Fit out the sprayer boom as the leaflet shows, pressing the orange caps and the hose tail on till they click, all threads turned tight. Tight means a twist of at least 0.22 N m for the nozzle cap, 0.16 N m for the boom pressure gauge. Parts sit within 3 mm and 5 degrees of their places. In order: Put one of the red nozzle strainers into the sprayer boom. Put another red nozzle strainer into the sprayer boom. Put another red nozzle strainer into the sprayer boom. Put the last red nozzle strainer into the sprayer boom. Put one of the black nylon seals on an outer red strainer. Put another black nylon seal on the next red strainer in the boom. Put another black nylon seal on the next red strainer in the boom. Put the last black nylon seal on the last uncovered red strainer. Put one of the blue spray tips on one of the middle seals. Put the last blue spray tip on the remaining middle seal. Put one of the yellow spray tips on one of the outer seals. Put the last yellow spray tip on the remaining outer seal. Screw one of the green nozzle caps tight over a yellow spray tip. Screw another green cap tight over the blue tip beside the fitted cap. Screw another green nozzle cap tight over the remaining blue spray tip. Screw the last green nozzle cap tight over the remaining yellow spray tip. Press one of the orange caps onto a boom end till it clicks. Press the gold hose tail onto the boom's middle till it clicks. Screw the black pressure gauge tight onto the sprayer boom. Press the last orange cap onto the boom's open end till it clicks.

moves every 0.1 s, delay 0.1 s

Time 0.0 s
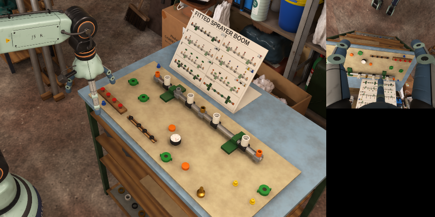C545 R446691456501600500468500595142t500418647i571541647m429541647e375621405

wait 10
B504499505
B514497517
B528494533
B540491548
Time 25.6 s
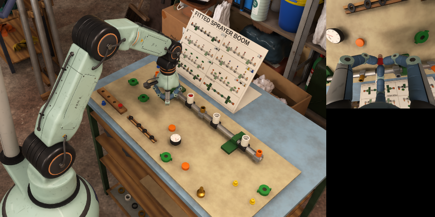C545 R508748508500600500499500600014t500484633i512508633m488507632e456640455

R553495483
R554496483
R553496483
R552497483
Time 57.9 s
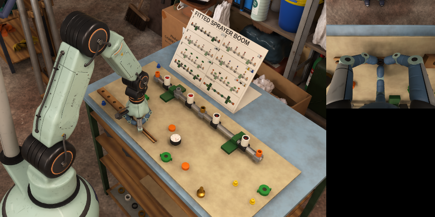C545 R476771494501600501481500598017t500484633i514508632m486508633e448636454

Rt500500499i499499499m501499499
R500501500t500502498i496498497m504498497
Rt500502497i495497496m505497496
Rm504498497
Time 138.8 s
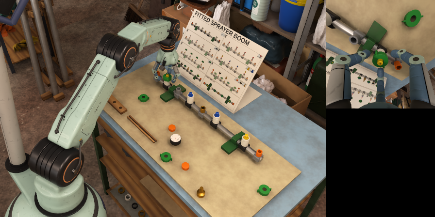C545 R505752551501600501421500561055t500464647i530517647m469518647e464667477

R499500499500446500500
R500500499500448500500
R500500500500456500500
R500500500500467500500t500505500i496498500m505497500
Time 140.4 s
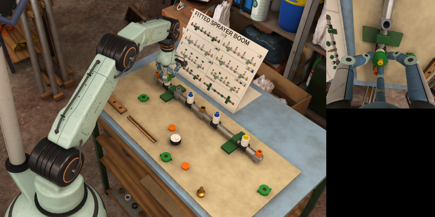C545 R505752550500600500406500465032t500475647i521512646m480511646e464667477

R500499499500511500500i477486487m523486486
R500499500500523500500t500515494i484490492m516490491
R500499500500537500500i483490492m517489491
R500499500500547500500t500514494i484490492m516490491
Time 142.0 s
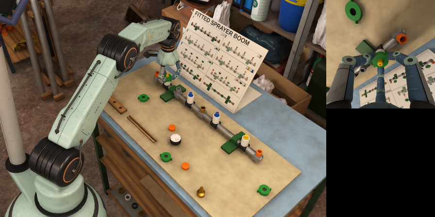C545 R505753550500600500560500580031t500476646i520512646m481512646e465668477

R500499499500552499500
R500499499500552499500
R500499499500552500500t500517493i480488490m519486489
R500499500500552500500t500514494i484491492m515488491
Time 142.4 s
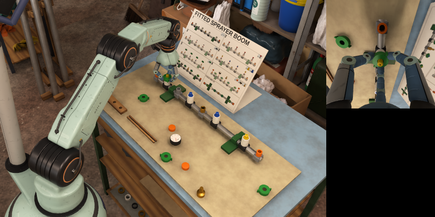C545 R505753550501600501599499514031t500476646i520512646m481512646e464667477

R499499500500552500500
R499499500500552500500
R499499499500552500500
R500499500500550500500t500515494i482490491m516487491
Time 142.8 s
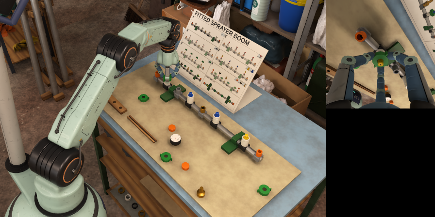C545 R505753550500600501580500440031t500476646i521511646m481512646e464667477

R500499500500544500500t500517493i478490489m517485489
R500499500500536500500t500519492i474491487m518482488
R500499500499527500500t500520491i471494486m516478487
R499499500499519500500i471497487m515475487
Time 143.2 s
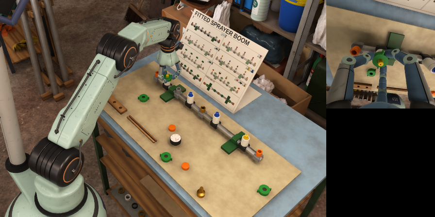C545 R505753550500600501537501407032t500476647i524506646m485517646e464667476

R499499500500511500500i471499487m513472487
Ri471500487m512470486
Ri471501487m511469486
Rt501520491i471502488m511468486
R499499500500500500500t501515494i477499491m510475490
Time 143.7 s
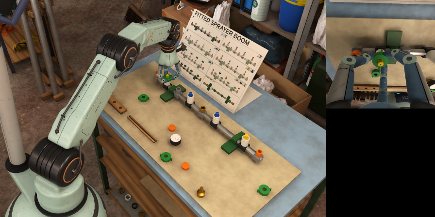C545 R505753550500600501521501402031t500476647i523505645m487518645e464667476

R499499500500494500500t500505498i493500498m504493498
R499499500500488500500t500499500i501500500m499501500
R499499500500491500500t500497500i503501500m497502500
Rt500495500i504502500m496502500
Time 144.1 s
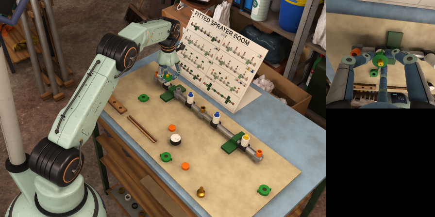C545 R505753550500600501530501405034t500475647i524506646m486519646e464667476

Rt500489500i508509500m487503500
Rt500492500i506510500m487500501
Ri503508501m489498501
Ri500504500
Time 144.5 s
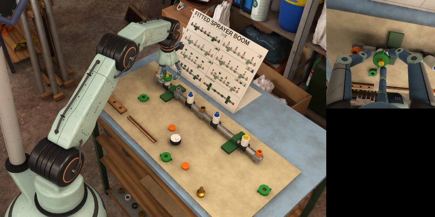C545 R505753550500600501533501406052t500465647i531513646m475521646e464667476

R501498499m497498500
R501490499
R500481500
R497477498
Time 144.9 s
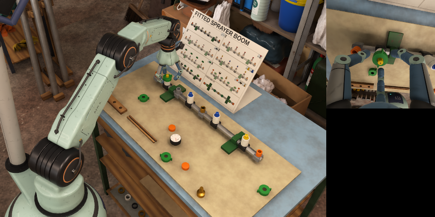C545 R505751550500600501533501405055t500464647i531517646m470518647e464666476

R493479496500498500500t500501500i499500500m501499500
R488483492500487500500t500506499i494497499m506496499
R483489489499474500500t500501500i499500500m501499500
R481493488500461500500
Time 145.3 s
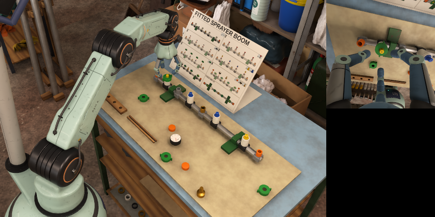C545 R502742548500600501540501409052t500466647i529517646m471517646e462660473

R480497488500452500500t500498500
R480501488500447500500
R481505488500446500500
R481508489500446500500
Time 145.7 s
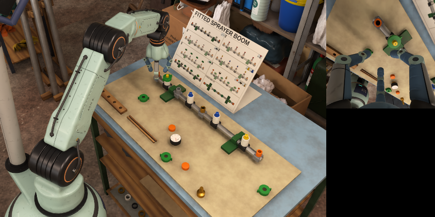C545 R494741543501600501589500454052t500466646i529517646m471517646e457652468

R482512490500446500500
R484515491499446500500
R485517491499446500500
R487519493500446501500
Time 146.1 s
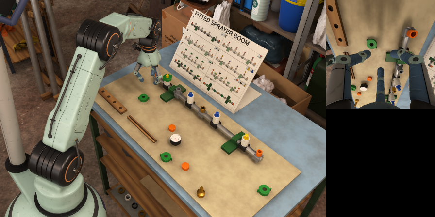C545 R486746538501600501594499533052t500466646i529517646m471517646e454648465

R489520494500447501500
R491522495500447500500
R492522496500448500500
R495517497500456500500
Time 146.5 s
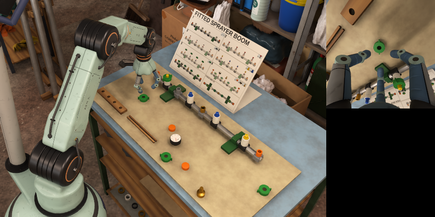C545 R481755535501600501541499591052t500466646i529517646m471517646e453648466

R497510499500468500500
R498505499500482500500
hold
hold
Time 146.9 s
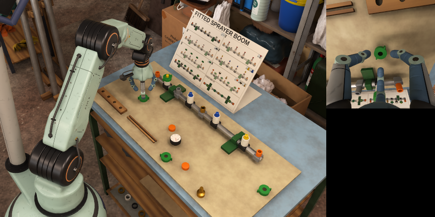C545 R479760535501600501492499600052t500466646i529517646m471517646e453649467

hold
R500505500500501500500
R500510500
R500512500500502500500
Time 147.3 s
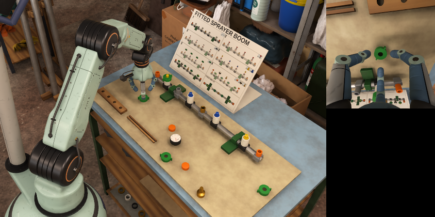C545 R479761534501600501492499600052t500466646i529517646m471517646e453649467

R500512500500503500500
R500511500500503500500
R500511500500502500500t500504500i496498500m504498500
R500508500
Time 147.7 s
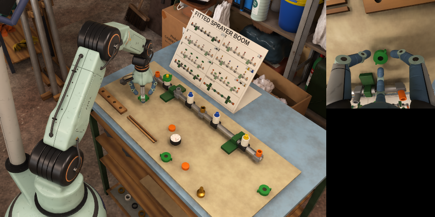C545 R479766534500600501495499600052t500466646i529517646m471517646e454651469

R500505500500501500500t500504500m504498500
Rt500504500i496498500m504498500
R500501500t500504500i497498500m504498500
Rt500504500i496498500m504497500
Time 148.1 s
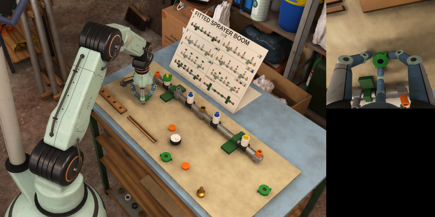C545 R479768534500600500497500600043t500471646i525515646m475515647e454653470

Rt500504500i496498500m504497500
Rt500504500i497498500m504497500
Rt500501499m503498499
Rt500506498i492495497m509495496
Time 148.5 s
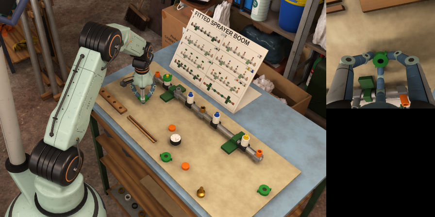C545 R479768535500600501497499600036t500474647i522513647m478513647e454653470

R500499500t500511495i486491493m515491492
R500494500t500513495i484491492m516491492
R501486500500498500500
R503474500500490500500
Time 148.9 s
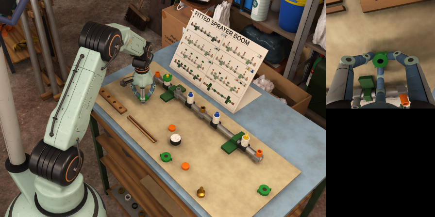C545 R479767534500600501497499600033t500475646i521512646m479512646e454652470

R506465499500479500500i486491493
R514457496500468500500
R524455494500460500500
R536461491500456500500
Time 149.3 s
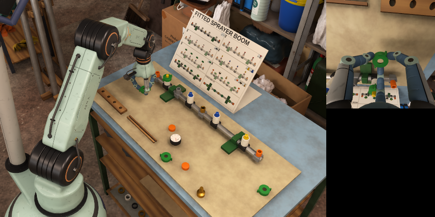C545 R482753534501600501468499595032t500475646i521512646m479512646e453647464

R545471489500455500500
R551483487500455500500
R553493486499455500500
R554501486499455499500
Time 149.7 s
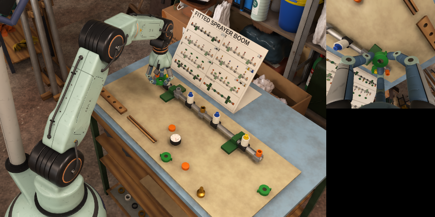C545 R501740529500600501416500554032t500475646i521512646m479512646e459645459

R552506487500455499500
R544509489501455500500
R534509491501457500500
R522507494500464499500
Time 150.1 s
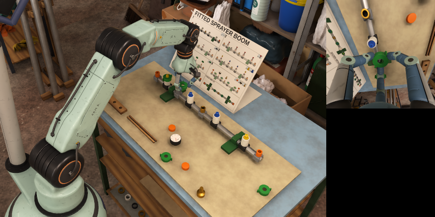C545 R523741524500600501401500490032t500475646i521512646m479512646e469653460

R512504497500473499500
R505502499500485499500
hold
hold
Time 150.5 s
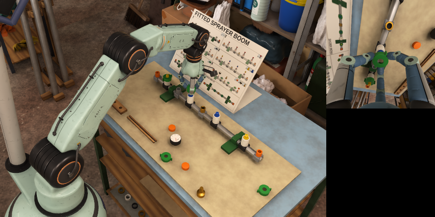C545 R529744522500600500413500451032t500475646i521512646m479512646e473656460

hold
hold
R499505500
R499509500
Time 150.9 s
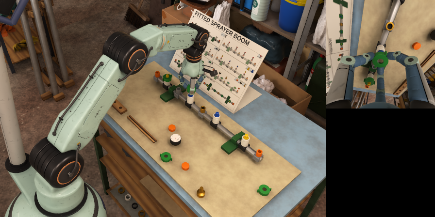C545 R529744522501600500413501451032t500475646i521512646m479512646e473656460

R500511500
R500512499
R500512499
R500511500
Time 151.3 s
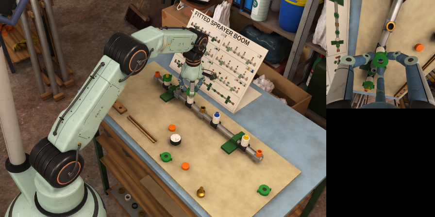C545 R529749522501600500413501451032t500475646i521512646m479512646e474657461

R500508501
R500505500
hold
hold
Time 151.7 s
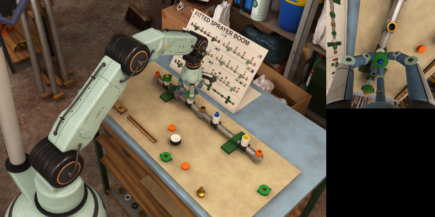C545 R529751522501600500413501451032t500475646i521512646m479512646e474658462

R500501500500511500500
R500501500500525500500
R500501500500538500500
R500502500500548500500
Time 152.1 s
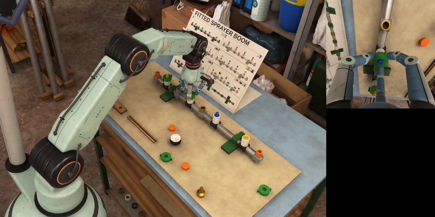C545 R529752522501600500404501474032t500475646i521512646m480512646e474658462

R500502500500553500500
R500501501500554500500
R500501501500555501500
R500502500500555501500
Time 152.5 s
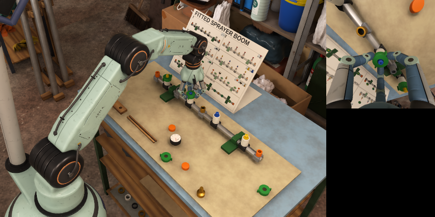C545 R529752522501600500413501550032t500475646i521512646m480512646e474658462

R500502500500553500500
R500501500500553500500
R500501500500554500500
R500502501500555500500
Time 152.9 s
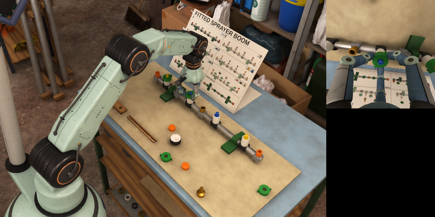C545 R529752522501600500477500597032t500475646i521512646m480512646e474658462

R500501501500554500500
R500501500500554500500
R500502500500553500500
R500501500500554500500
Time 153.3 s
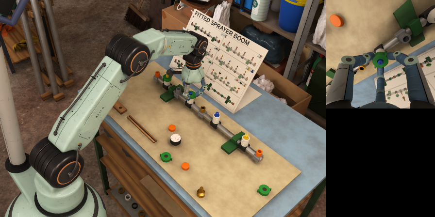C545 R530752522501600500554499584032t500475646i521512646m480512646e474658462

R500501500501555500500
R500502500501554500500
R500501500500554500500
R500501501500554500500
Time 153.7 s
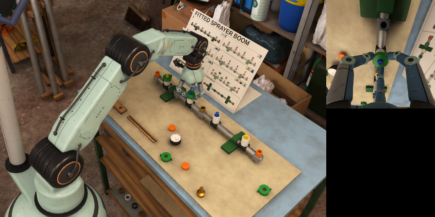C545 R530752522501600501596499528032t500475646i521512646m480512646e474658462

R500501501500554500500
R500501500500554500500
R500501500500554500500
R500501500500553500500
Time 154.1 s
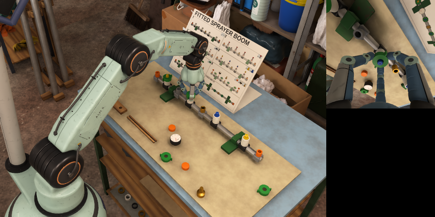C545 R529752522501600500580500440032t500475646i521512646m480512646e474658462

R500501500500553500500
R500501500500554500500
R500501500500554500500
R500501500500553500500
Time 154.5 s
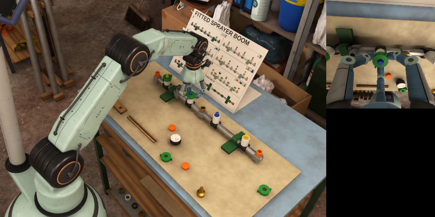C545 R529752522501600501513501401032t500475646i521512646m480512646e474658462

R500501501500544500500
R500501500500531500500t500509496i489493495m511494495
R500501500500516500500t500503499i496497499m504498499
R500500500499504500500t500499500i501501500m499500500
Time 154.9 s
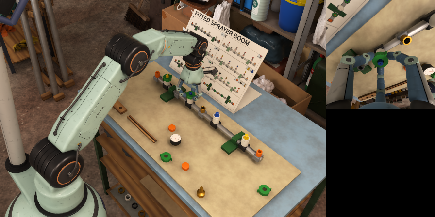C545 R529752522501600501457501410033t500475646i521512646m480512646e474658462

R500500500499498500500t500497500i502502500m497501500
R500500500500495500500t500495500i504502500m496502500
R500500500500491500500t500490500i509505500m491506500
R500500500500485500500t500493500i507504500m492505500
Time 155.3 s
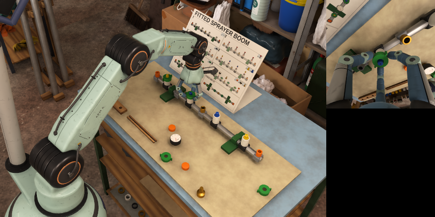C545 R529752522501600500461501408041t500471646i524514646m476514646e474658462

R500500500500470500500
R500500500500455500500m498501500
R500500500500448500500
R500500500500446500500
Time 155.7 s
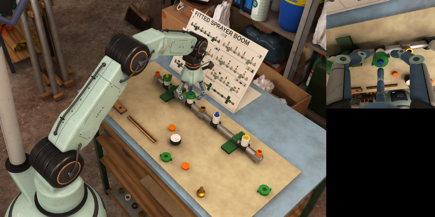C545 R529752522501600500511500401054t500465646i530517646m469518646e474658462

R501500500500446500500
R501500500500446500500
R501500500500446501500
R500500500500446501500
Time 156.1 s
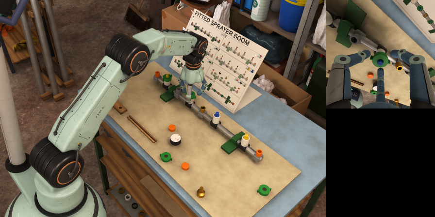C545 R530752522501600500580499440055t500465646i530518646m469518646e474658462

R500500500500446500500
R500500501500447500500
R500500501500446500500
R500500501500447500500
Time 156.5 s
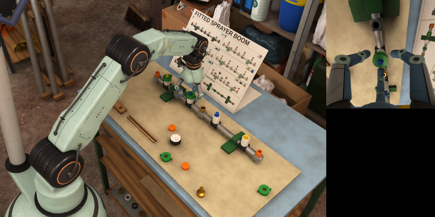C545 R530752522501600500599499517055t500465646i530518646m469518646e474658462

R500500500500447500500
R500500500500448500500
R500500501500456500500
R500500501500468500500t500504500i497498500m504498500
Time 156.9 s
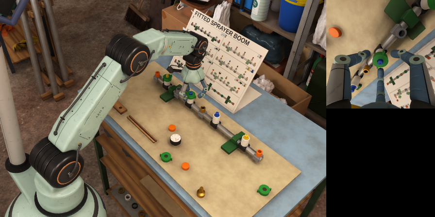C545 R530752522501600500558499581055t500465646i530518646m469518646e474658462

R500500500500482500500
hold
Rt500504501i497498501m503498501
Ri497498501m503498501
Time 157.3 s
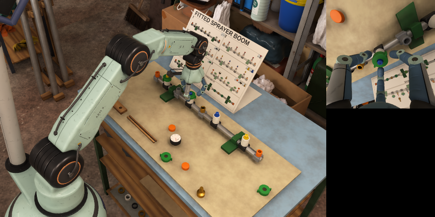C545 R530752522501600500538499592047t500469646i528516646m473516646e474658462

Rt500504500i496498500m504498500
Rt500506500i495497500m505497500
Rt500506500i495497500m505497500
Rt500500499i496498500m505497500
